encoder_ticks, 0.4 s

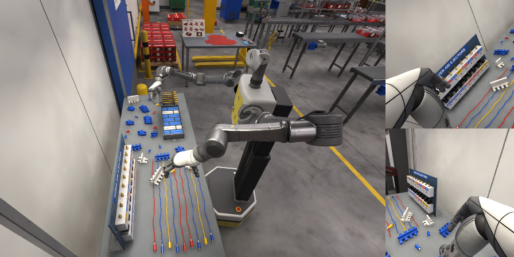R joints 49 45 -26 99 93 -69 9, 666 -121 273, -26 46 -85, 70 70 16, 17, tips 15 27 134, 16 74 135, 7 48 80, -11 43 72. L joints 49 140 -54 132 114 -36 15, 405 539 403, 0 0 -100, -100 0 0, 104, tips 9 10 133, 25 -112 135, 6 -113 135, -11 -113 131. Torso joints 816. Base. Camera 364 990 1066, 2 -74 -68, -100 -8 5
2609,2558,1752,3170,3104,1259,2153,17,15,27,134,16,74,135,7,48,80,-11,43,72,2602,3642,1435,3550,3342,1639,2221,104,9,10,133,25,-112,135,6,-113,135,-11,-113,131,816,0,0,2048

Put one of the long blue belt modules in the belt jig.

2675,2359,1665,3094,3008,1182,1917,17,14,27,134,16,74,136,7,47,80,-11,43,71,2604,3643,1433,3550,3344,1640,2219,104,9,10,133,25,-112,135,6,-113,135,-11,-113,131,817,0,0,2048
